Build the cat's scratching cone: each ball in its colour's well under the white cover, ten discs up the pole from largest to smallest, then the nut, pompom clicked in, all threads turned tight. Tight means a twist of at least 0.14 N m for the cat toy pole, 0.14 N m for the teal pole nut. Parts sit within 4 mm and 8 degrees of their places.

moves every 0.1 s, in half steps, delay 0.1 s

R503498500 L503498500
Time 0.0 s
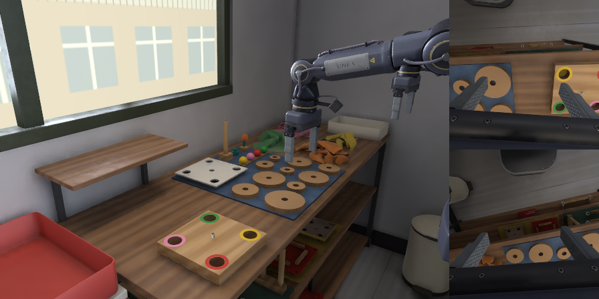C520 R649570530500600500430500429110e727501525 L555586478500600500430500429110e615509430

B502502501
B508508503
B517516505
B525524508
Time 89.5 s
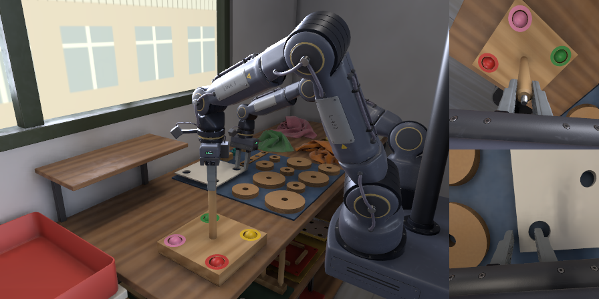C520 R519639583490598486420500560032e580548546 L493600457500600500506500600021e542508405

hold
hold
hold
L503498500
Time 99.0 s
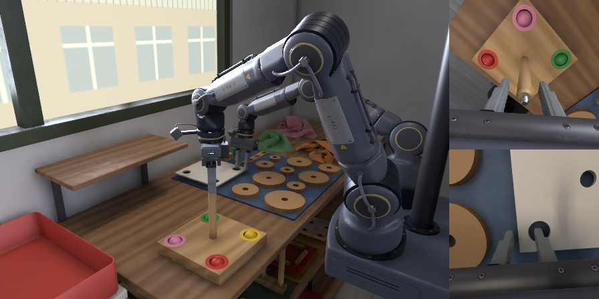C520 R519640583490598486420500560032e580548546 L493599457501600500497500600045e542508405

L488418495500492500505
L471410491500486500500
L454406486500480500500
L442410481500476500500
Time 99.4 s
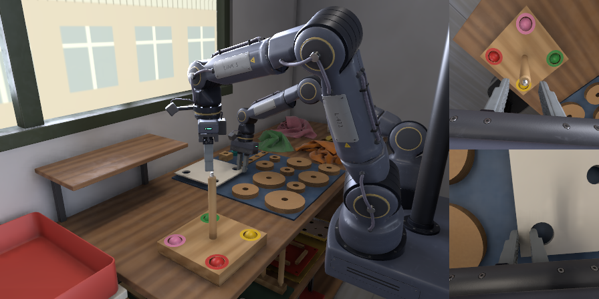C520 R519643583490598486420500561016e579550546 L490582456500600500492500600045e546506404

L438416480500476500500
L446430482498480499500
L460446489498486499500
L480470493499492502500
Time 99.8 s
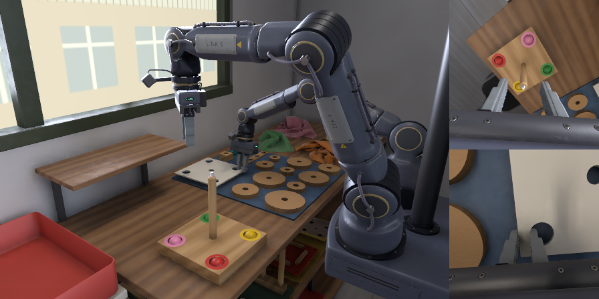C520 R519643583490598486420500561016e579550546 L478565453500600501476500597050e541508406

hold
L501498498
hold
R501496498
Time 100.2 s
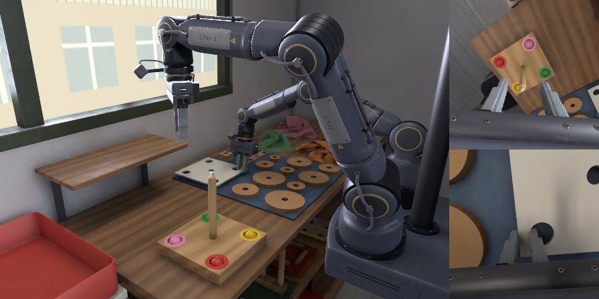C520 R519643583490599486420500561016e579550546 L475561452500600500473500596050e540508407

R501476498
R503450497
R505426491
R513414479
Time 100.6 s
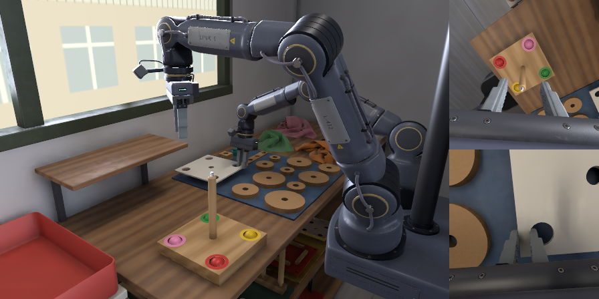C520 R519637583490599486421501561016e580547546 L475561452500600500473500596050e539509407

R518404468
R523394459
R527388454
R527390454
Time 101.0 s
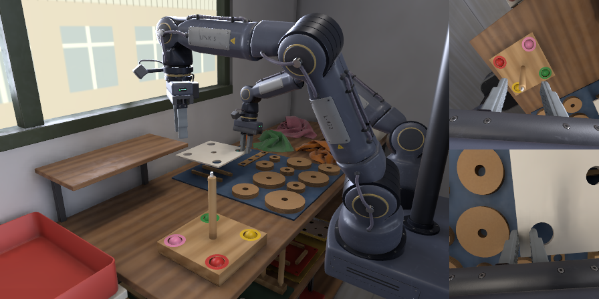C520 R523617576490599486420500561016e586533540 L475561452500600500473500596050e539509407

R527392451
R523396446
R521402436
R518410425
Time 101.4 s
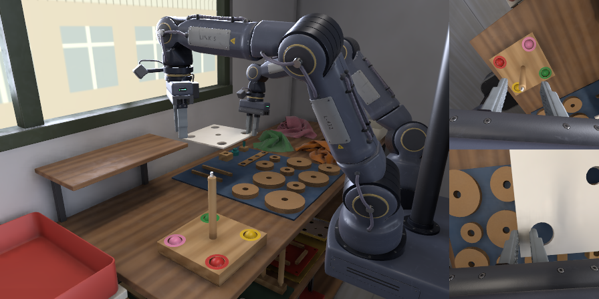C520 R527596566490599486421500561016e595519532 L475561452500600500473500596050e539509408

R514422411
R512436401
R508450393
R504462389
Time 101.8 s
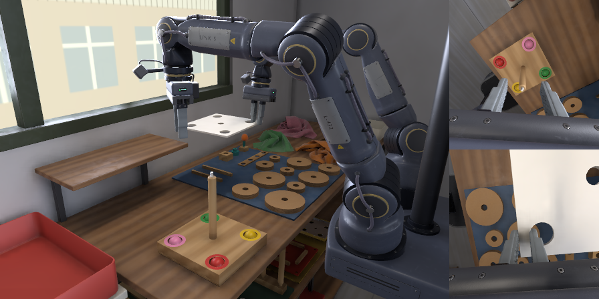C520 R530581547490599487421500561016e604509522 L475561452500600500473500596050e539509408

R499476385
R498486381
R495496378
R493502380500502503500
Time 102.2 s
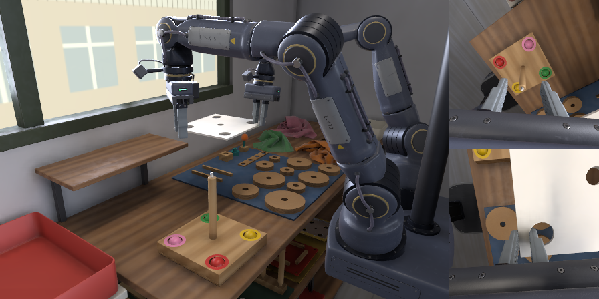C520 R529577523490599487421501561016e610504513 L475561452500600500473500596050e539509408

R494506383
R494508383
R494510383
R494510383
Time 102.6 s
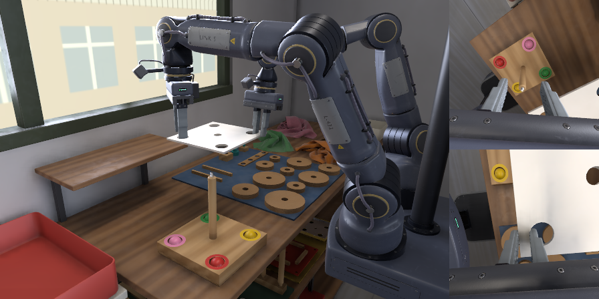C520 R527579499490599487421500562016e610503504 L475561452500600500473500596050e539509408

R493510380
R494512383
R495516384
R497520388
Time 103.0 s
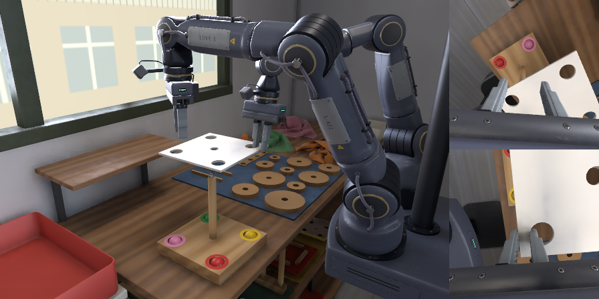C520 R525582475490599487421500562016e608504494 L475562452500600500473500596050e539509408

R498520405
R499516428
R500508463
R502502486
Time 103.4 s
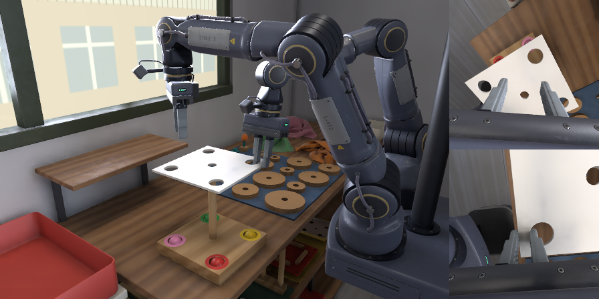C520 R525586457490599487421500562016e604507484 L475562452500600500473500596050e539509408

hold
hold
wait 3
R503498503
hold
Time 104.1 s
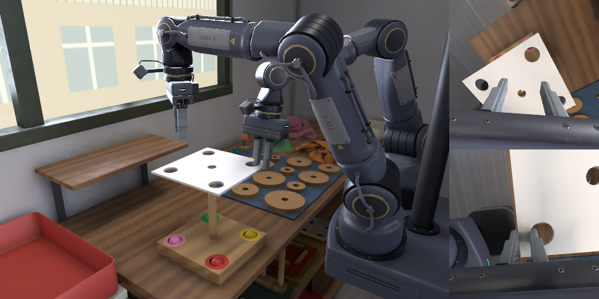C520 R525586456490599487421500562016e604507483 L475562452500600500473500596050e539509408

hold
R502496501
hold
R503500500 L503520500
R503504500 L503558500
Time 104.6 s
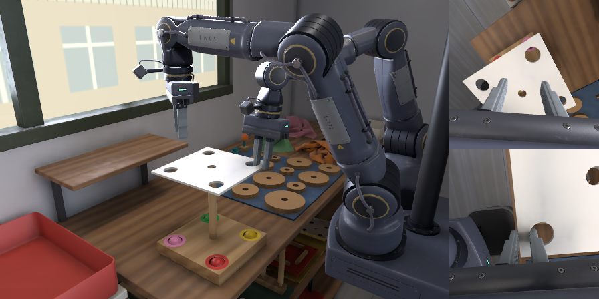C520 R524586457490599487421500562016e604507483 L475562452500600500473500596050e539509408

R501508498500502503500 L503592500
R501510498 L504604501
R503512500 L504594501
R504514501 L504576501
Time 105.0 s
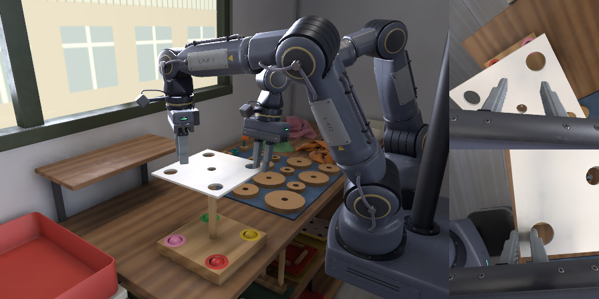C520 R524588456489599487422500562016e604507483 L475580452500600500473500596050e538509407

R504518501 L503558500
R503522500 L503538500
R502526501 L503530500
R502530501 L503530500
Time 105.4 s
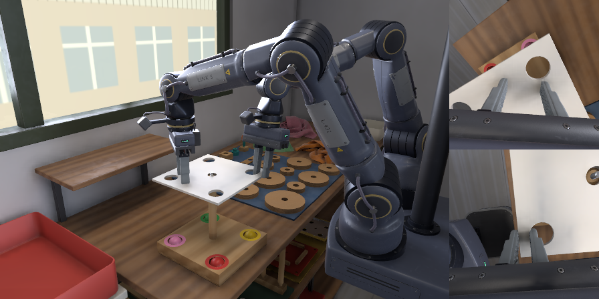C520 R524593456489599487422500562016e603508482 L475592452500600500473500596050e536511407

R503540500499500502500 L503540500
R503556500 L503556500
R503572500 L503572500
R502580501 L503582500
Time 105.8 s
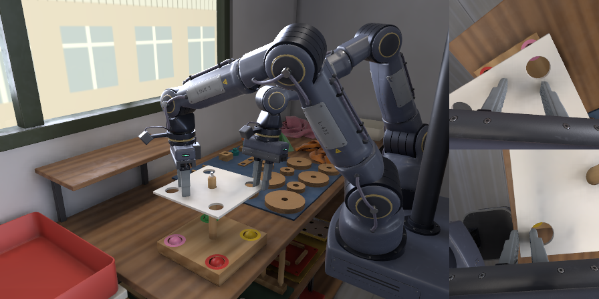C520 R524603456489598486422500562016e600510482 L475602452500600500473500596050e533512408

R502582501 L504582501
R503582500 L503582500e464530505
R503578500 L503578500
R503576500 L503576500
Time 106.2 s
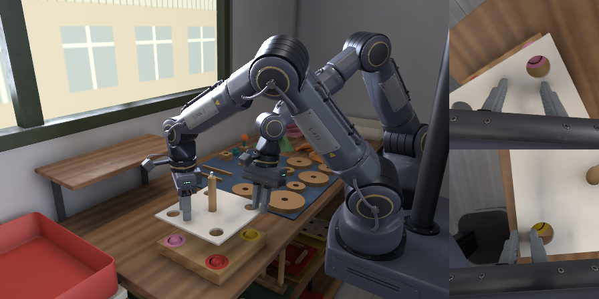C520 R524620456489599486422500562016e593515479 L475619452500600500473500596050e527517410

R503564503 L503564503
R504548501 L502548501
R503530500 L503530500
R503522500 L503524500
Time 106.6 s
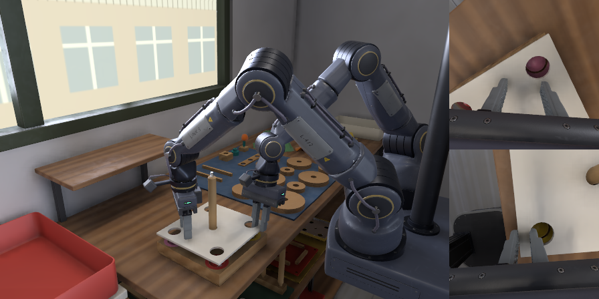C520 R524633456489598486422500562016e587520478 L474632452500600500473500596050e520523412

R502516501 L503516500
L502508501
hold
hold
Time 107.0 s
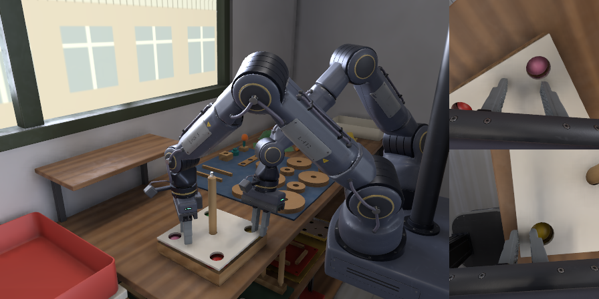C520 R524636456489598486422500562016e585522477 L475635452500600500473500596050e519524412

R503498500
hold
hold
L503496500
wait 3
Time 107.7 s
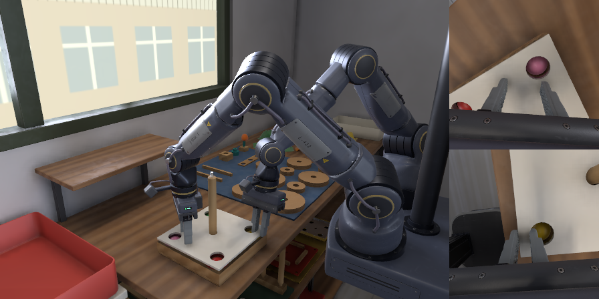C520 R525636456489598486422500562016e585522477 L475635452500600500473500596050e519524412

R502498501500500500511
hold
hold
hold
R503498500
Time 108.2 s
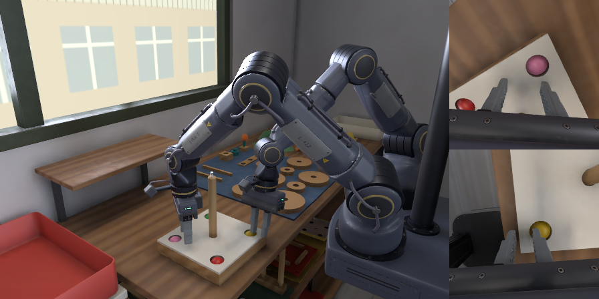C520 R524636456490599486422500562027e585523477 L475635452500600500473500596050e519524412

hold
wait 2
R503486500 L489482498
R503474500 L478470492500498500500
R503472503 L487468481500486503500
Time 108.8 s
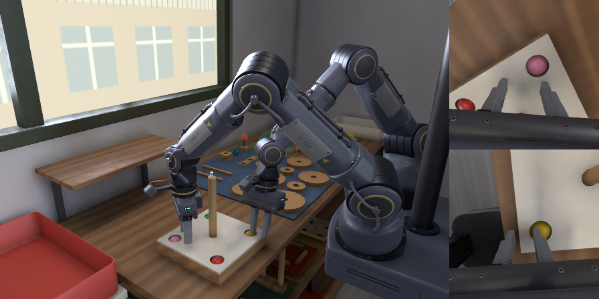C520 R525635456489599486422500562027e585522477 L474634452500600500473500596050e519524412

R505478510 L512480468499470504524
R513482522499500502500 L539486449496446507500
R518484534496500505540 L561488434494428510500
R524486548493498505540 L573490426491416511500
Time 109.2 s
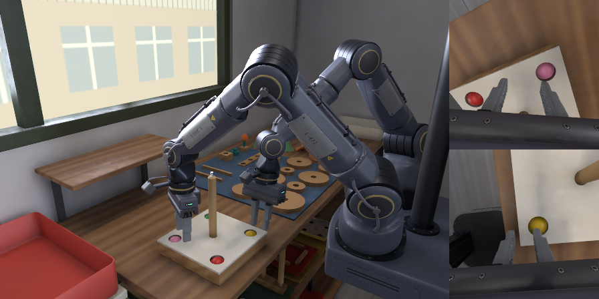C520 R525630458489598486422500562027e588519479 L475629445497600499454500589052e524520410

R526488555493498505540 L577490427489414509500
R530490563493498505540 L578492438488412508500
R531490562493500505540 L575490457486414507500
R531492562492500506530 L574490479486416504500
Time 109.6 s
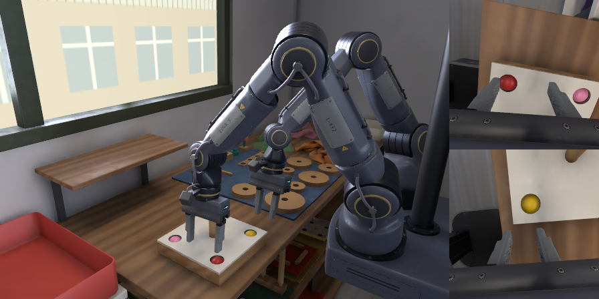C520 R530628469486597482421500561044e592514490 L490628431494599489412500547074e536510408

R533492563492498506500 L574488498486414501500
R533494563493498505500 L572488518486414498500
R534494562493498505500 L570488535486416498500
R532496560493498505500 L570490553487418497500
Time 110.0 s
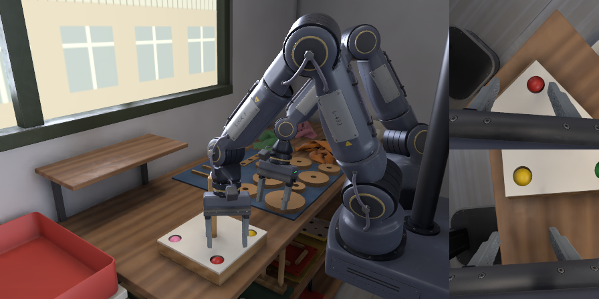C520 R536627482482595476420500561074e596510504 L504626429502598478401500489074e541507411

R534494564493500505500 L571488568487418494500
R533494563495500506500 L568490578489418491500
R534496562495498506500 L564494582492418491500
R534496562493498505500 L559498584492420491500
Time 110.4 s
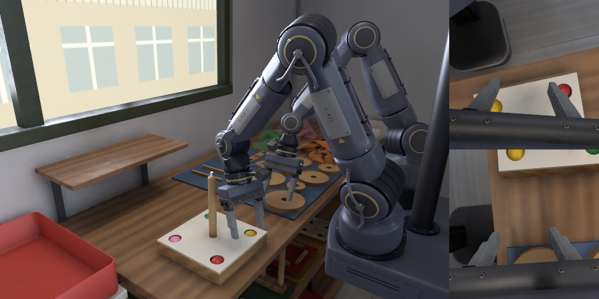C520 R543626494479594472420500560074e603509517 L518624442520595476423500437074e540508419

R532498560493498505500 L554502584494424489500
R534500562493500505500 L551508587496424489500
R534502562493500505500 L547514586498424487500
R534504562493498505500 L541518587499424489500
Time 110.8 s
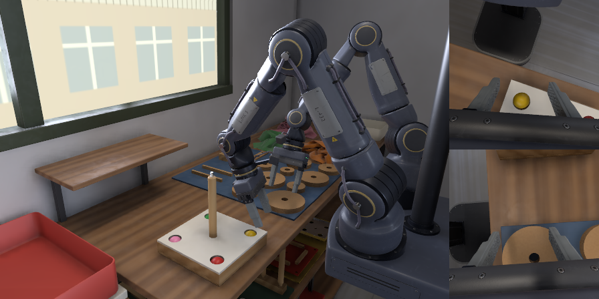C520 R549626507475591467419499559074e610509529 L529624459537592486467499406074e537510427

R534506559492498506500 L536520587502426489500
R532510557492498506500 L531524586504428490500
R532516557490498505500 L528526586504430490500
R530526553490498505500 L524528585505432491500
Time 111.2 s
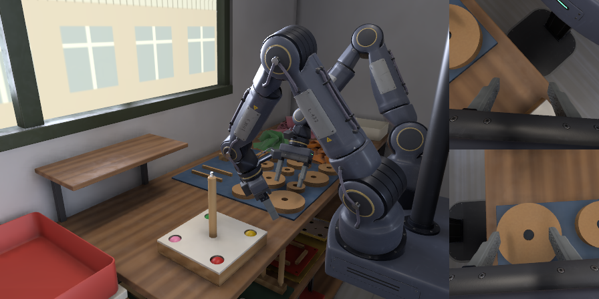C520 R556627519472588462419499558074e618511539 L537629477546588508518499402074e534513433

R529534549492498506500 L523530584508432491500
R527538542492498506500 L520530581508432491500
R524538537492500506500 L516528575508436494500
R519532527493500505500 L513522564507446495500
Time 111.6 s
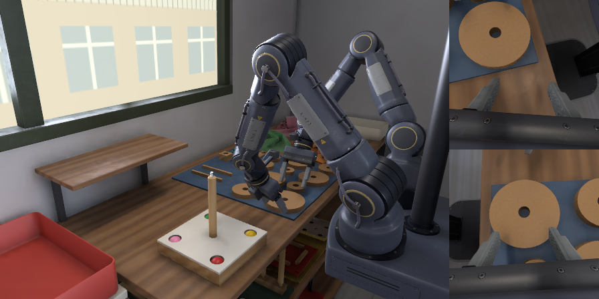C520 R562633529469584456418500557074e621518550 L542635494543585532561499421074e530517438

R514522520495500503500 L510516549507458498500
R506510508 L503508524506476500500
L499502507503490500500
hold
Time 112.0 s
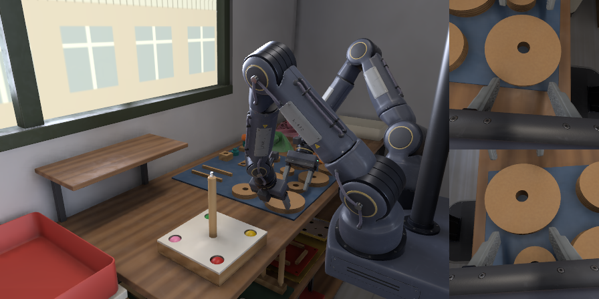C520 R564639534467582453418500557074e623523556 L544638504533582546582500443074e525521440

L501500498
R503498500
hold
L500500497
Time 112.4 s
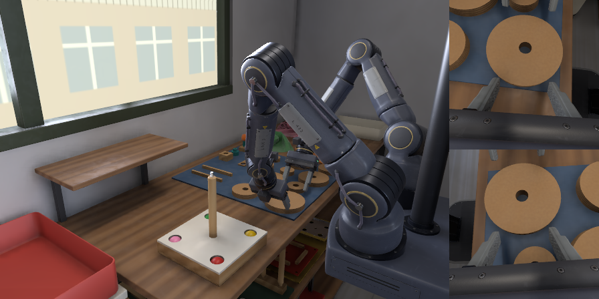C520 R564639534467582453418500557074e622523556 L544639504533582547582499443074e525522439

hold
hold
hold
R498514499 L500514497
R497528497 L500528497
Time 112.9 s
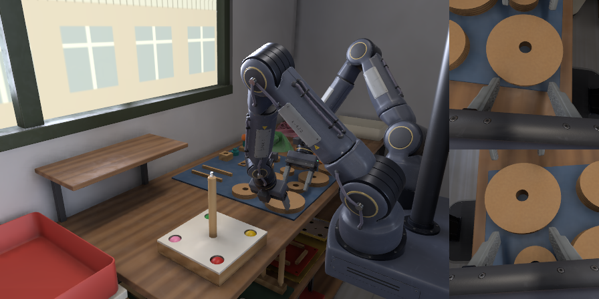C520 R564639534467582453418500557074e623523556 L544639504533582547582500443074e525522439

R497532497 L498532499
R500522497 L502522501
R498510490 L508510507
R493502483 L511502512
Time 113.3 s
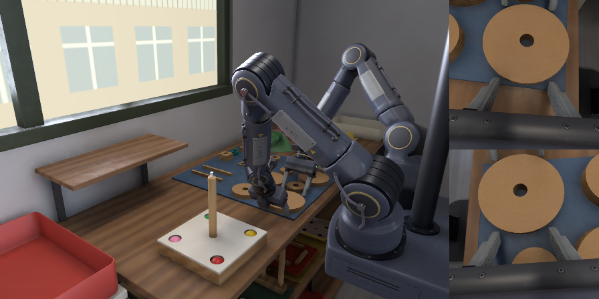C520 R564645534467582453418500557074e620527560 L544645504533582547582500443074e520527440

L508500509
hold
R497498492
hold
R497496492 L506496502
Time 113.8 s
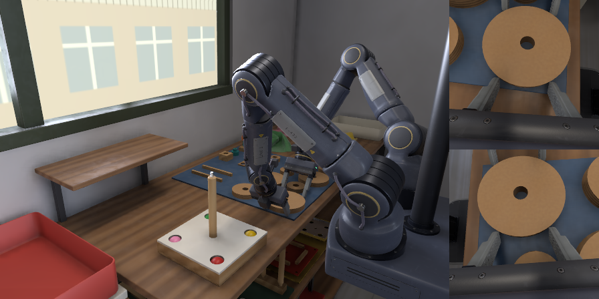C520 R563645533468582453418500557074e619527559 L544645505532582547583500444074e520527442

R497480492 L506478502
R494460489 L504458498
R481440476 L492440485
R466432460 L474434469
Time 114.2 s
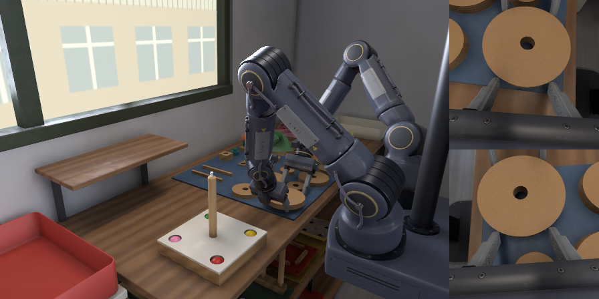C520 R562640532468582453418500557074e620524557 L544640505532582547583500444074e524523441

R451424447e498460453 L459424456
R445418438e498460451 L453420448
R442414436e498462448 L450416445
R440414435 L450416445
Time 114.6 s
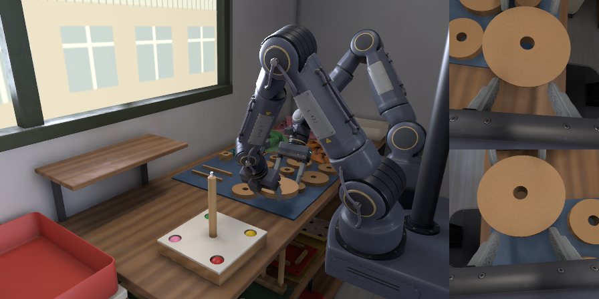C520 R553625523468582454418500557074e620515547 L534625495532582547582500443074e534512430

R439414433 L448416444
R440416432 L449418442
R439416430 L446418440
R437418432 L445420441
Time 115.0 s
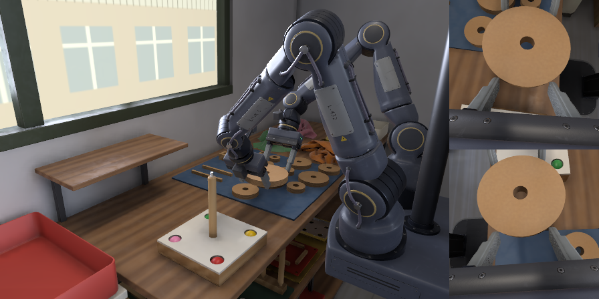C520 R541608511468583454418500557074e620509537 L522608483532582547582500443074e543506417

R437422432 L445424441
R434426429 L444426440
R433428425 L441430437
R431432424 L439434433
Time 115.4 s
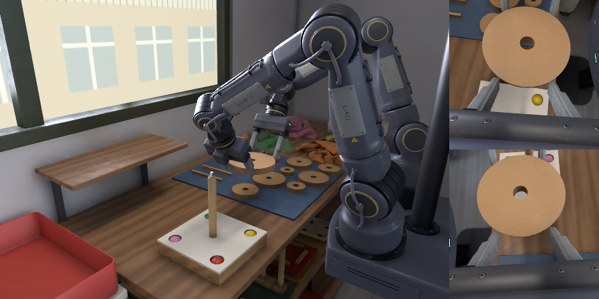C520 R528593498468583454418500557074e617506528 L510593471532582547582500443074e548504409

R428440421 L436442431
R425450419 L433452428
R424474417 L431478427
R425498419 L433500428
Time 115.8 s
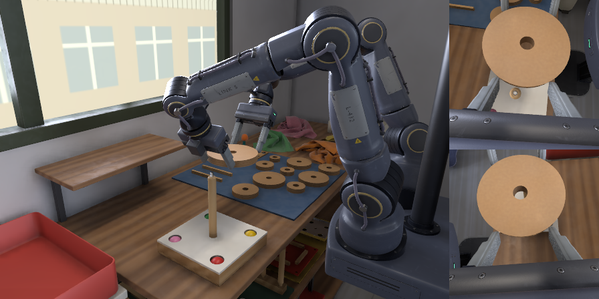C520 R514582483468583454418500557074e608507520 L495582456532582547582500443074e547505407

R437516429 L444516440
R452520445 L460522457
R477512469 L483516480
R492502485
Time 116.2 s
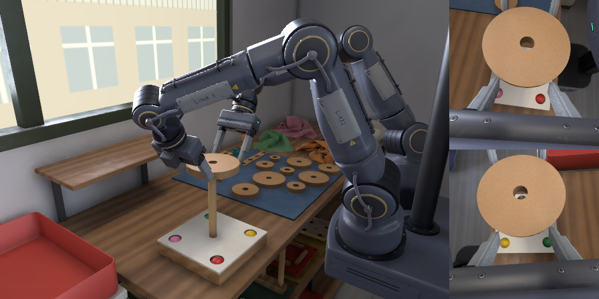C520 R502586471468583453418501557074e595512513 L483586444532582547582500443074e538509410

L507498504
hold
R500500494 L507500504
R501510496 L509512505
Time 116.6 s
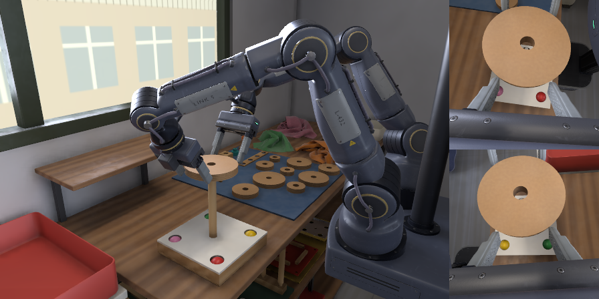C520 R502586471468582453418500557074e594513512 L483586443532582547583500444074e537509410

R501524496 L510526506
R501534496 L508536507
R501540496 L508540507
R501558496 L509558505
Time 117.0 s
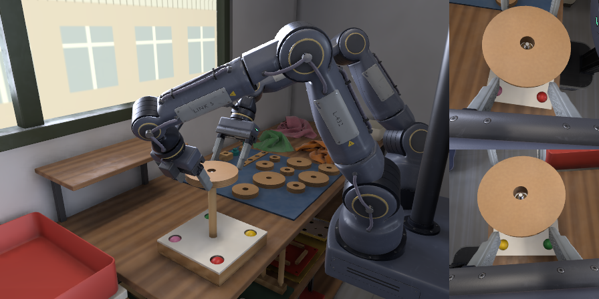C520 R502591471468582453418500557074e593514513 L483592443532582547583500444074e536510410

R501580496 L509580505
R500596494 L508598507
R500604494 L508604507
R501604496 L509606505
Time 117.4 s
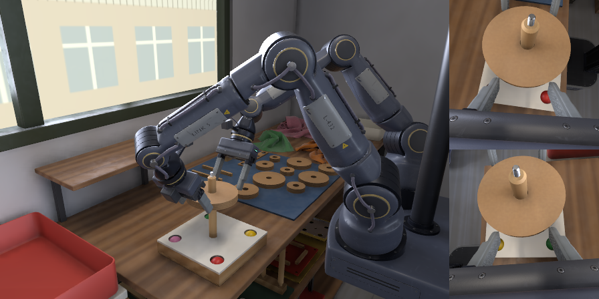C520 R502608471468582453418500557074e587518514 L483609443532582547583500444074e530514412

R501602496 L509604505
R501594496 L509594505
R501578496e463550518 L509578505
R500552494 L509554505
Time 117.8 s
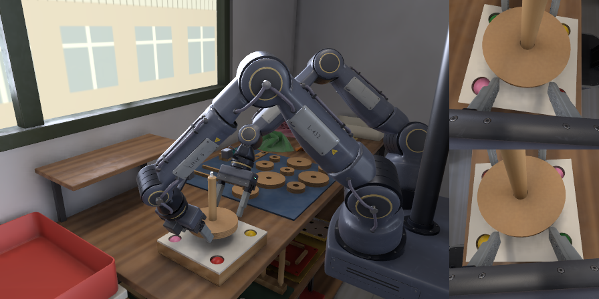C520 R502629471468582453418500557074e578528517 L483629443532582547583500444074e520523415

R501536496 L509536505
R500516494 L506518505
hold
hold
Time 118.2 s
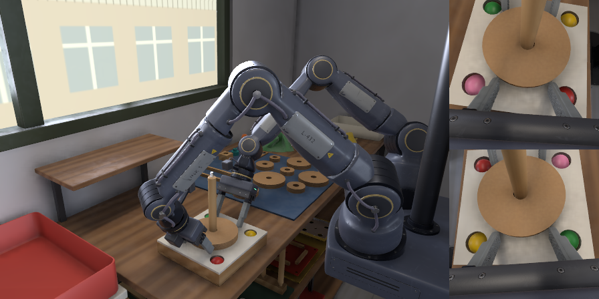C520 R502635471468582453418500557075e575533519 L483636443532582547583500444074e516527415

hold
R505498504 L504498498
R509496511 L498494490
R512484516 L493482483
R514472517 L493468481
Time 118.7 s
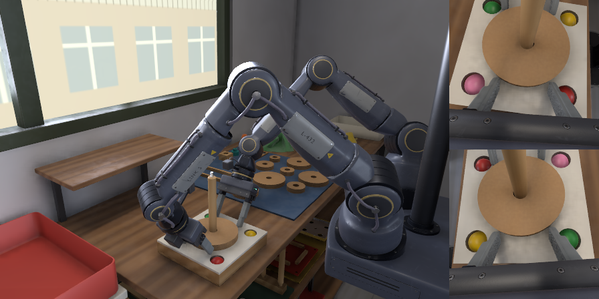C520 R503635471468582453418500557074e575533520 L483635443533582547582500443074e515528415

R519468527 L514460481
R524472537500500500495 L540458482500500500495
R530476553500502500500 L571454482
R536478566500504500500 L591448481
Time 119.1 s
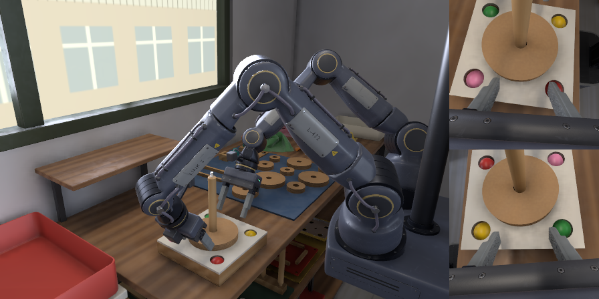C520 R506630477467582453418500557074e580529524 L485629439533582547582500443074e520523413

R539484574500504500500 L601448488
R538486578500504500500 L603450500500502500500
R539488580500504500500 L601462527500504500500
R538488578500504500500 L593474555
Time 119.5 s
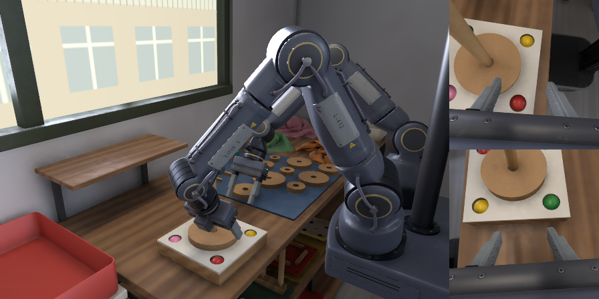C520 R513627491466582454419500559069e588525533 L504619436532582547582500443069e536511407

R538488578500504500500 L584486577500504497500
R538488575501504498500 L572494584
R538488578501506498500 L566498592500504500500
R538490578500506500500e548496536 L560502598
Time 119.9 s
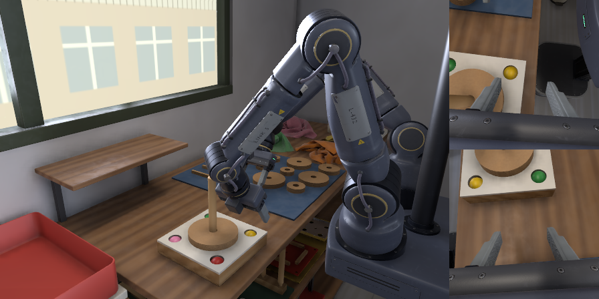C520 R520624507464582455421500562069e598522540 L521616450534582546581499441069e546505405

R539490580e548498536 L556506603500504500500
R538490578500504500500e545498531 L551508603500504500500
R536488577500504500500 L546510602502504501500
R539492577500504500500 L544512605503504500500
